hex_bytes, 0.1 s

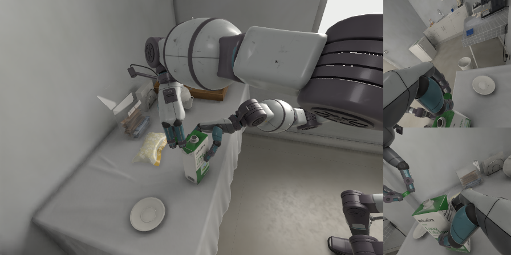R -24 561 506, -50 50 -71, -82 -1 58, 58, tips 22 17 153, 30 96 155, 6 96 155. L -87 422 440, 1 100 0, -23 0 97, 17, tips 22 -36 153, 30 -74 154, 6 -72 154. Camera 1424, -6 65 76, 100 9 0

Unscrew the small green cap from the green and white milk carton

7F87FF7EC8008008007307FF7CB7FE7FF8378007FF83780089A78485C7FF8128DCFCB8007D97F37FF81A7F38058177F1
